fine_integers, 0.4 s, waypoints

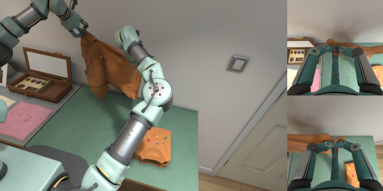R 704 -163 407, 70 0 -71, -36 -87 -35, 3, tips 0 -10 144, 8 4 143, -8 4 144. L 704 139 499, 71 0 -71, 35 -87 35, 3, tips 0 10 144, 9 -4 144, -8 -4 144. Base. Camera -70 -363 819, 76 13 -63, 25 -96 10
70375,-16280,40670,-26483,7094,-10845,254,0,-981,14377,764,394,14341,-842,422,14385,70439,13933,49920,26462,6971,10922,348,0,1028,14418,866,-437,14358,-820,-427,14365,0,0,0

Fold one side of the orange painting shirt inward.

70353,-16327,40653,-26483,7106,-10853,0,0,2,13867,-470,-278,13541,560,-259,13487,70435,13962,49966,26453,6985,10949,0,0,11,13878,-468,288,13518,522,299,13484,6,-5,-2
